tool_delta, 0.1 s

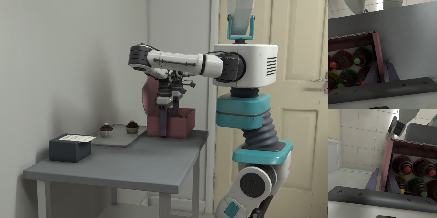R 66 393 1930, 0 100 0, -23 0 -97, 28. L 7 392 1672, 0 100 0, -23 0 -97, 28. Base. Camera 418, 0 17 99, 100 -1 0

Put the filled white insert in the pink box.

R501501471500500500501 L501499472500500500499 B500500500
